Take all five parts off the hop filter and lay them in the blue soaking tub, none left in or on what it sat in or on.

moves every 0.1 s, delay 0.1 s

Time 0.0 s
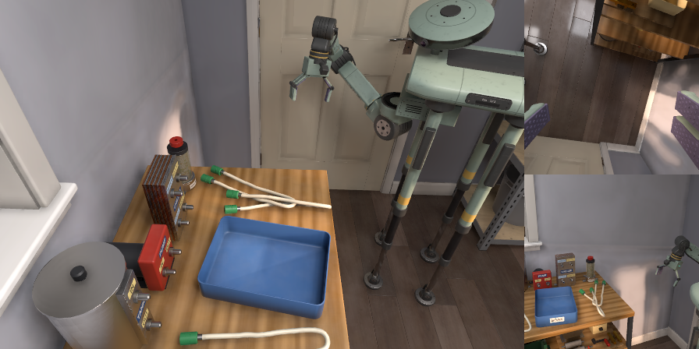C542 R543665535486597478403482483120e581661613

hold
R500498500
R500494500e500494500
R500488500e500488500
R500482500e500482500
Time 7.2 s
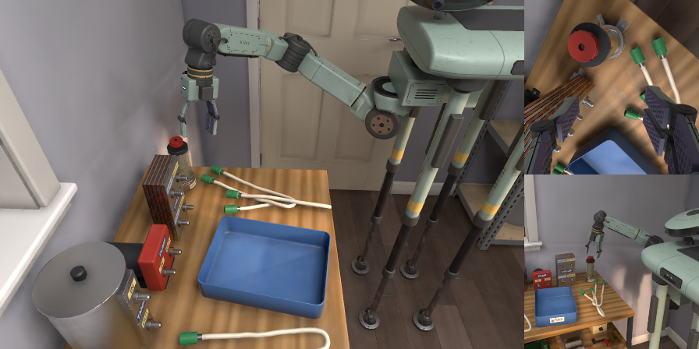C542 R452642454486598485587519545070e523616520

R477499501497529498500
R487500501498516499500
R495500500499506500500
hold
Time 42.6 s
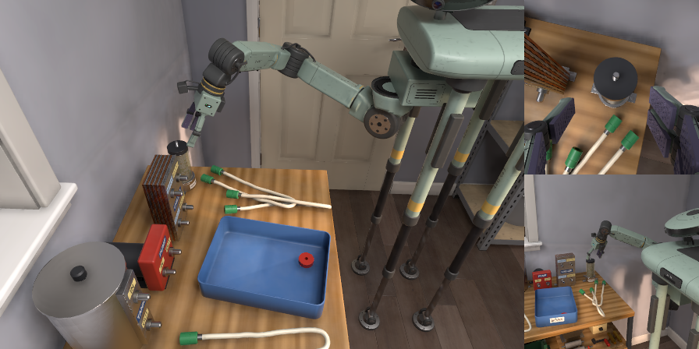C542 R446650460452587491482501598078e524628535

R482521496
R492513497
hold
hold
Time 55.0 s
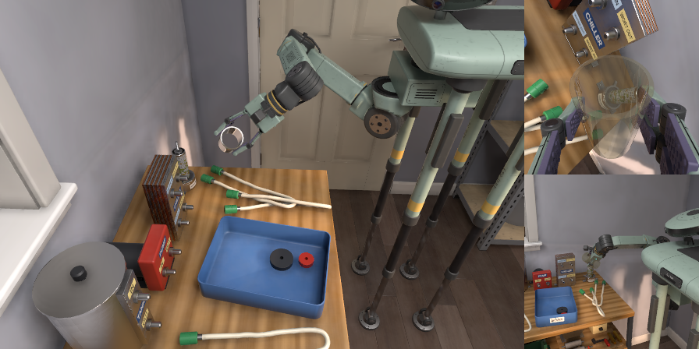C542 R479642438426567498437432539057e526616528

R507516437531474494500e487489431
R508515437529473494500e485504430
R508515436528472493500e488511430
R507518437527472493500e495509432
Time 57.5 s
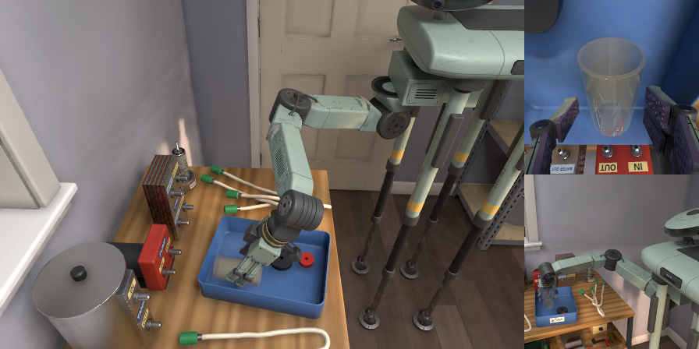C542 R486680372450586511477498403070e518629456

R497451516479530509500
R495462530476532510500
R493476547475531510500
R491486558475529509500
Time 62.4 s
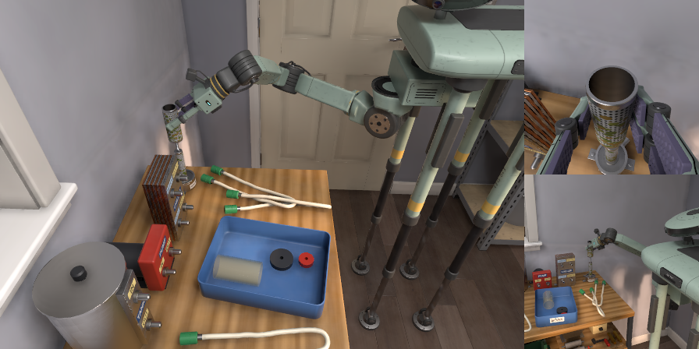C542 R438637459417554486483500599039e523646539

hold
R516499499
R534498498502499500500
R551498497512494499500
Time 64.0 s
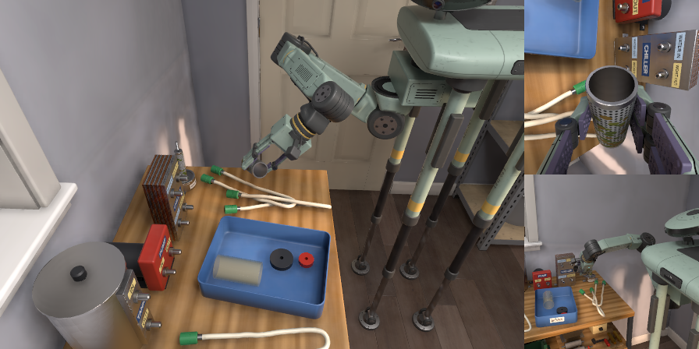C542 R496646416432573502427432503039e521610506

R527514441524475493500e500500432
R526514442523475493500e504503435
R526513442523474492500e508505436
R527514442522473492500e511509437
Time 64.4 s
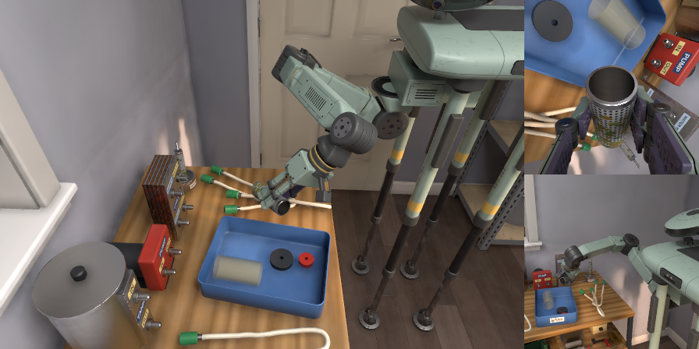C542 R507652392439579506428448455039e521609479

R526517444521473492500
R523525449520471491500
R520535454521468490500
R513548469520468490500
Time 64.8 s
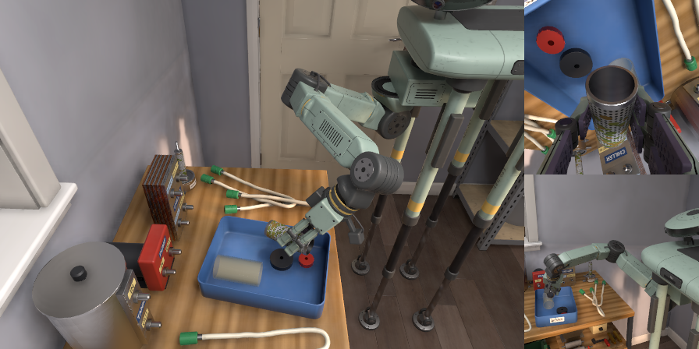C542 R517661369447584509449477417039e526614453

R508556481518471491500
R503556492511481494500
R501547498
R500534501500498499500
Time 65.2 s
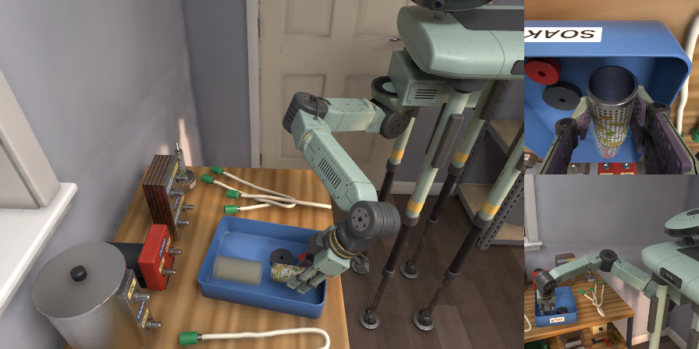C542 R520682362453588511478500402039e526625443

R499523501500500499513
R499510500
R500504500
hold
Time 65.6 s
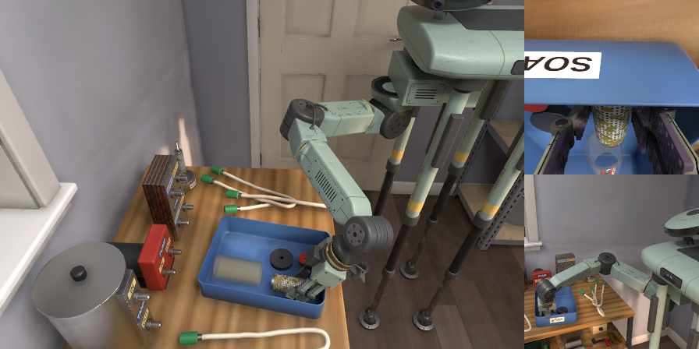C542 R519690362454588511478501402048e525630443

hold
hold
R500483500
R500464500499501501500
R499447501493510504500
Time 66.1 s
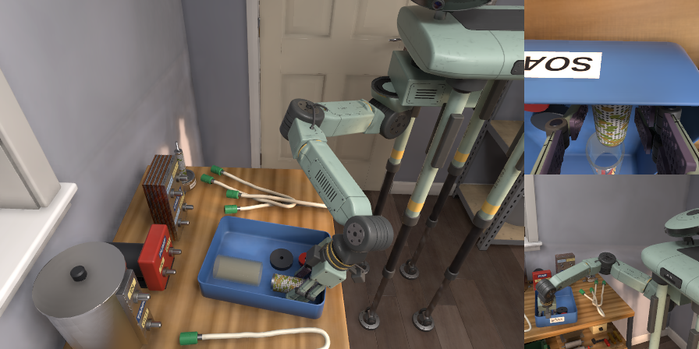C542 R519688362454588511478501402052e525629443

R498442504487520507491
R492447517482528509500e501475519
R485458532479532510500
R477474547478531510500
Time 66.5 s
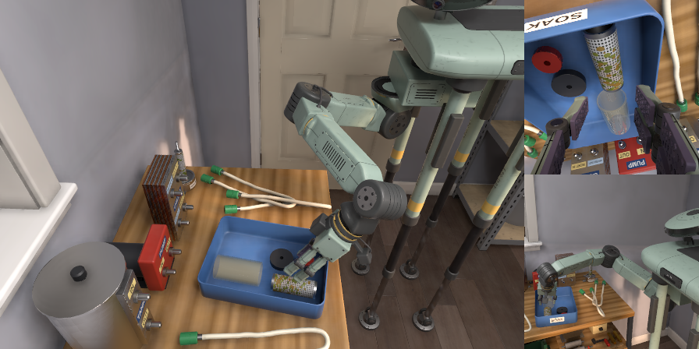C542 R518667365449585509457483411048e527618447

R474487555479527508500
R472495560479526508500
R472497560479526507500e485496564
R472498561478526507500e489500566
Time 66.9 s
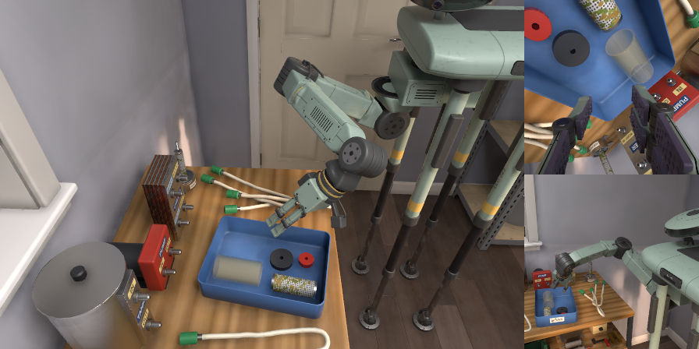C542 R509659386440580505431452445043e521611470

R472498562476526507500e493503569
R473498560476525506500e498507569
R473497560475524506500e502511569
R472498561474524506500e506517572
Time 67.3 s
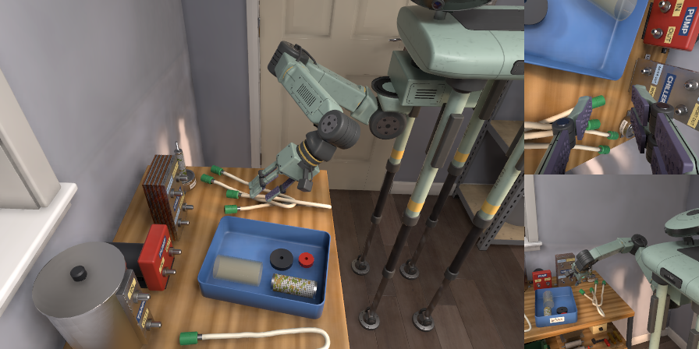C542 R498657411434575502425434491043e518612498

R472497560474523505500e510521570
R471497560473523505500e515527572
R471497560472522505500e520533568
R469500557471521504500e523541563
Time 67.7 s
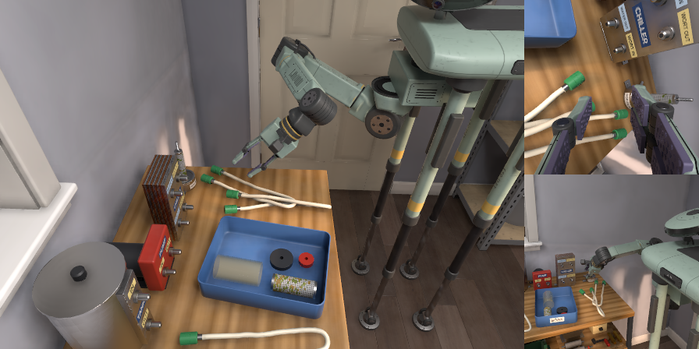C542 R487656436427569497437434541043e523621527

R464501555469522503500
R457506544466522503500
R451511531465522503500
R444518515464521502500
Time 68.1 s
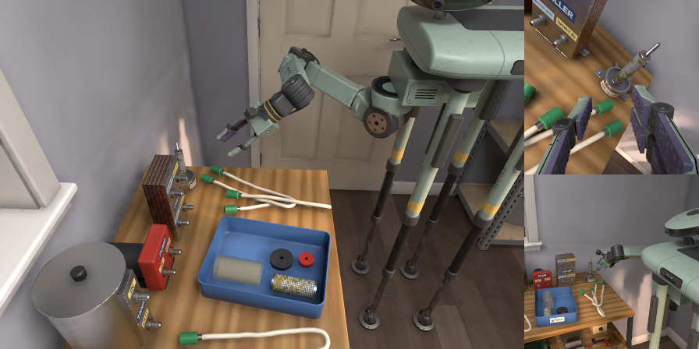C542 R473656458422562491458459581043e533640550

R442523502466519501500
R444528493478512501500
R451529490
R462525490
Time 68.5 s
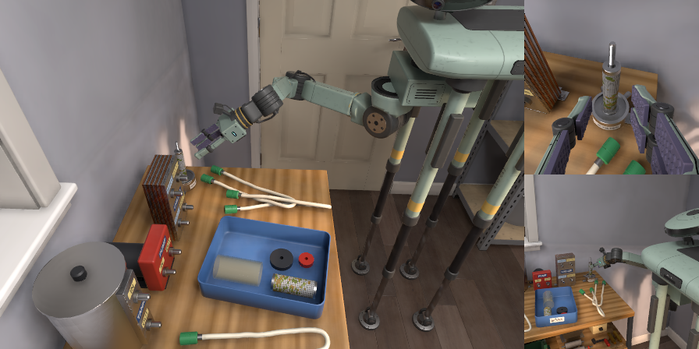C542 R450665462418555486483499598043e531661550

R474518493
R486510495
hold
hold
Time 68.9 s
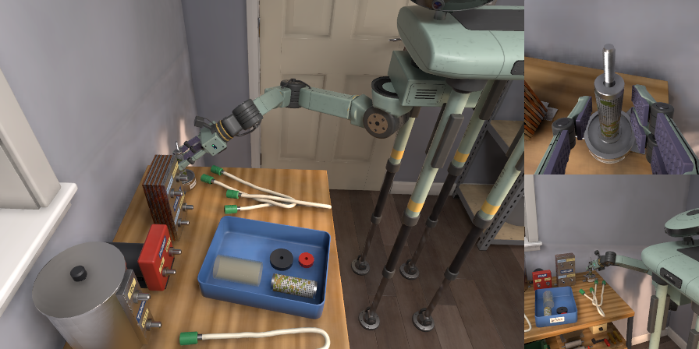C542 R438673460417555486483500599043e528665546

hold
R500500499500500500472
hold
R500500500
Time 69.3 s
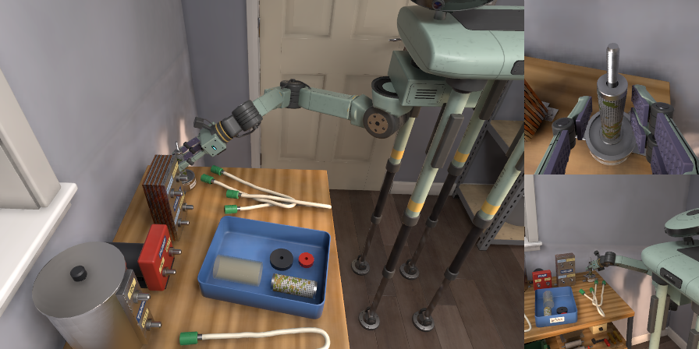C542 R438673459417554486483500599041e527665545

hold
hold
hold
hold
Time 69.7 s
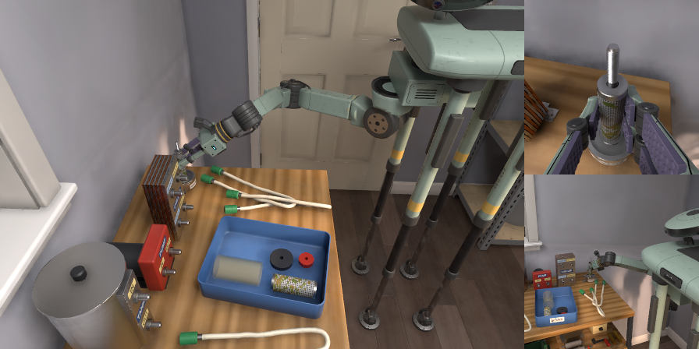C542 R438673459417554486483500599023e527665545

hold
R500499500500500500490
R500493500
R500485500
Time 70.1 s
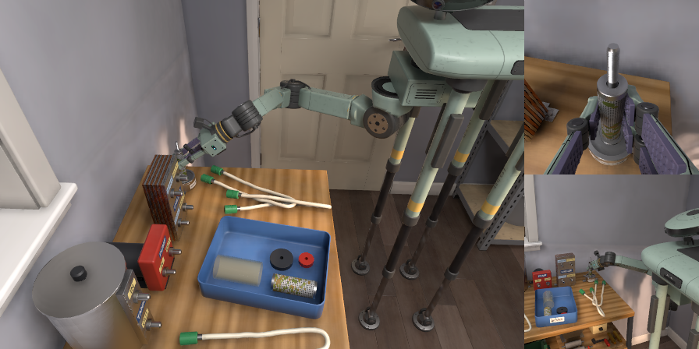C542 R438673459417554486483500599022e527665545

R500474500
R500465500
R500455500
R501451500
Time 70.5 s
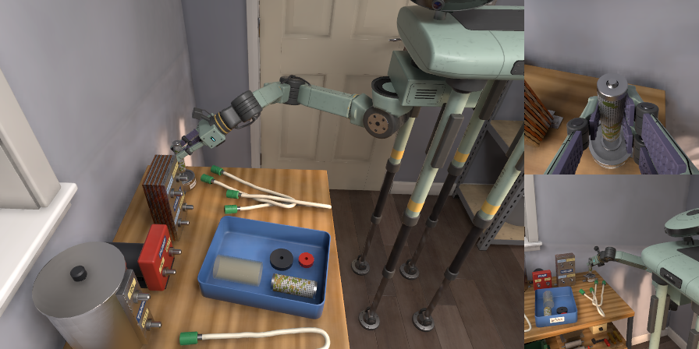C542 R438663459417554486483500599022e526659545

R501450499
R500452500500500501500
R500460500
R500471500
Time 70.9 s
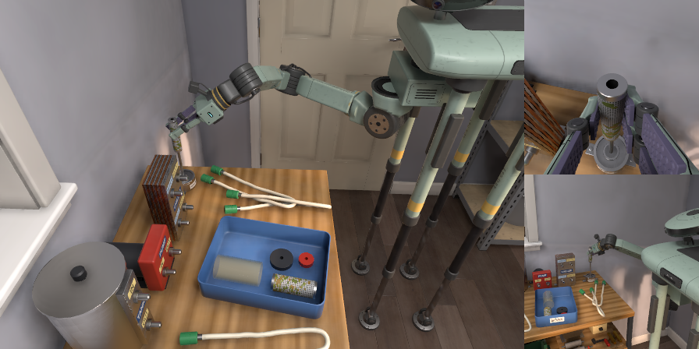C542 R438643459417554486483500599022e524648542

R500485500
hold
hold
hold
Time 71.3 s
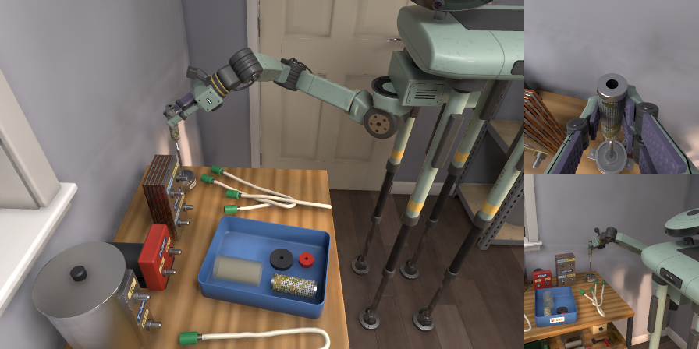C542 R438635459417554486483500599022e524643540

hold
R516499499
R533498498502499499500
R548498497513493499500
R554500496525487498500
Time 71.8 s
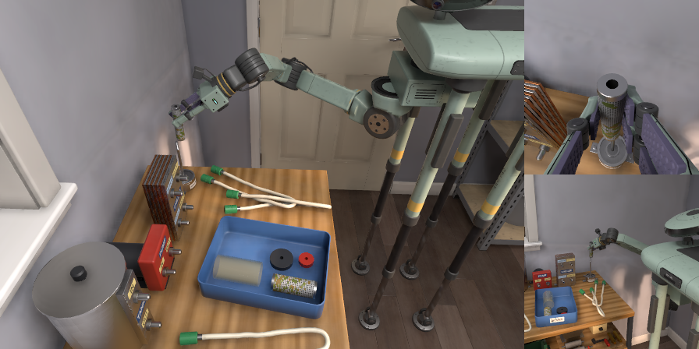C542 R444635459417554486482499598022e525643542

R553503493532483498500
R550505489535480497500
R544507483536478495500
R540509477536476494500
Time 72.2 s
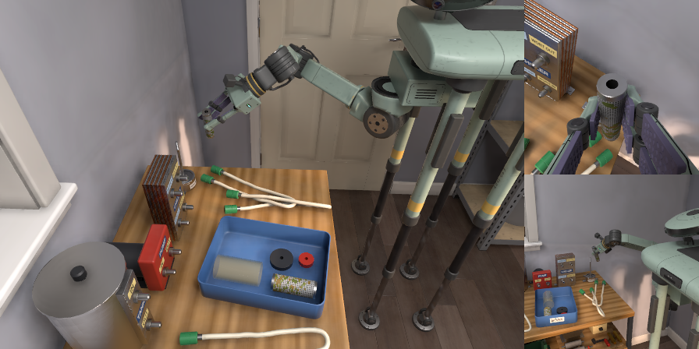C542 R465636456421561491462463584022e530631544

R534511470535475494500
R528513465533475494500
R521515458532474493500e486478455
R517517453531473492500e483484449
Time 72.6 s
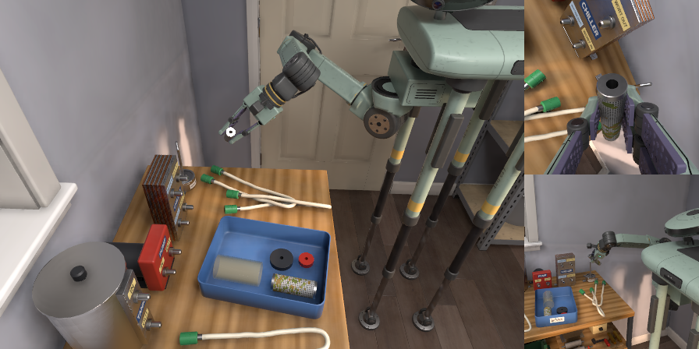C542 R479640444429570498435435540022e528617533

R514518449530472492500
R512519446529471492500e481499441
R511519446527470491500e480511440
R511521445526468490500e484513440
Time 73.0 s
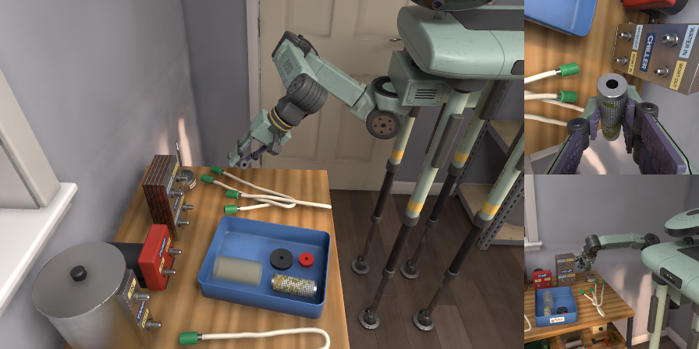C542 R485648424437578504423439483022e521612511

R510523448525467490500
R510526453523467490500
R508532462521467489500
R506539469521465489500
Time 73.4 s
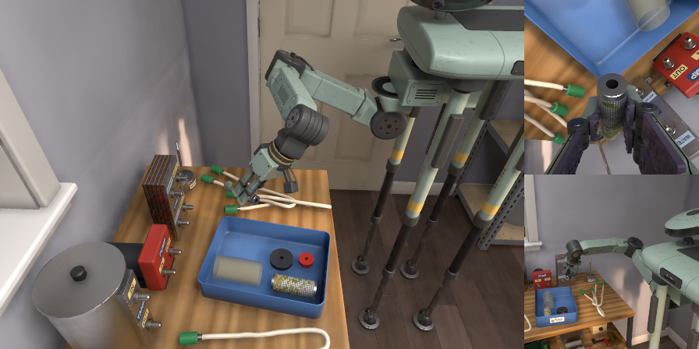C542 R489657402448585507435466432022e516617487

R503544481519466489500
R502549489516469490500
R501549496509480494500e494517497
R501545499503492498500e494517500
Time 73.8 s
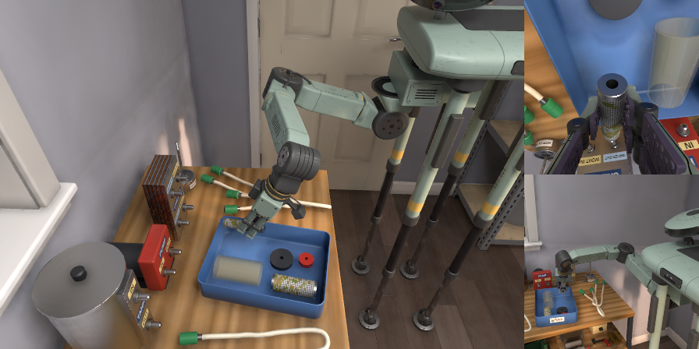C542 R491675393458590510472497404022e513625477

R500533500e495514502
R500522500499500499513e497510499
R500510500e499504500
hold
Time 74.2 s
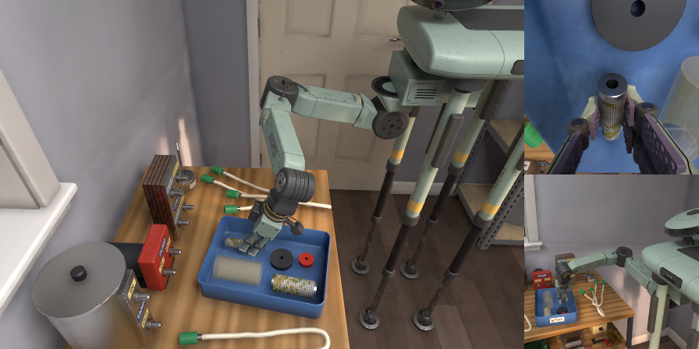C542 R491690392460591509479500402023e512630477

R500500500500500500500
hold
hold
R500485500
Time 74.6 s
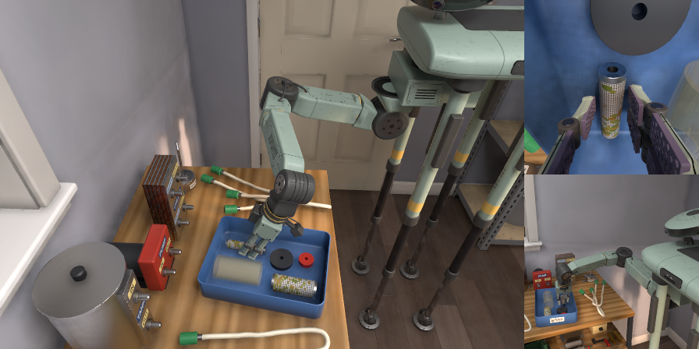C542 R491691392460591509479500402035e512631477

R500469500
R500453500500500502500
R500447500501500504535
R499443500502500508500
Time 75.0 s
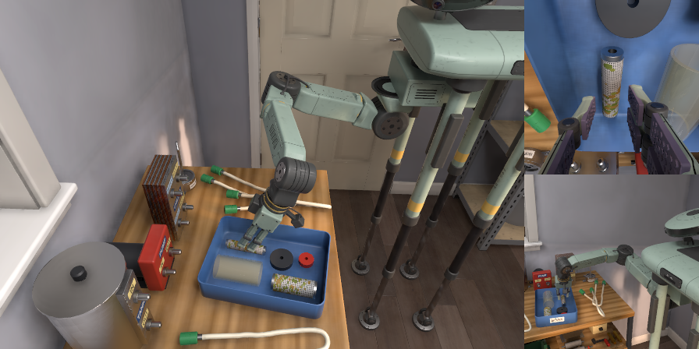C542 R491680393459591509479500402035e513625477

R500444500502500511500
R500455500502500511500
R499469500502501508500
R499484500
